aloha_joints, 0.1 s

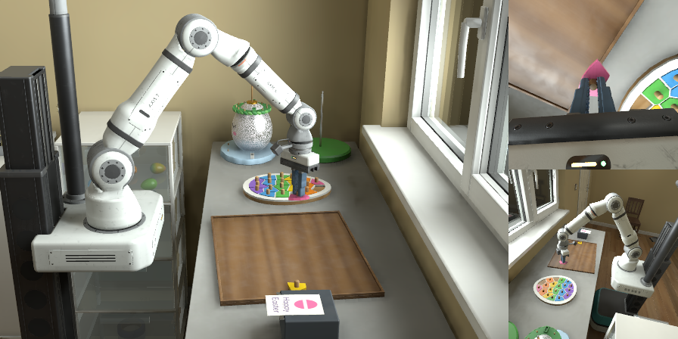R joints -16 31 104 -1 45 -25, 566 139 85, 0 -1 -100, -66 75 -1, 11. Torso joints 409. Camera 407 -1610 809, 2 94 -35, 100 -2 0
[-0.273, 0.539, 1.817, -0.017, 0.792, -0.442, 0.10, 0.409]

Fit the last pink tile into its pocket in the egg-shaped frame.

[-0.358, 0.619, 1.670, -0.006, 0.855, -0.669, 0.00, 0.409]
